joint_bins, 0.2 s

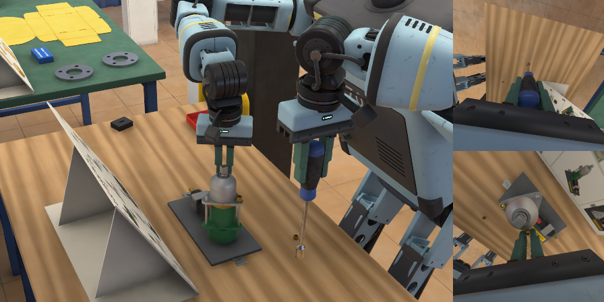R joints 119 20 -101 105 95 -80 24, 430 -38 152, 0 0 -100, 87 -50 0, 9. L joints 153 52 -113 108 117 -93 141, 437 273 334, 1 0 -100, 100 -1 1, 29. Torso joints 451. Base. Camera 925 925 849, -39 -76 -51, -89 45 2

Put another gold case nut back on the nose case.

127 128 127 129 126 129 129 0 128 128 128 128 128 128 128 0 128 128 128 128
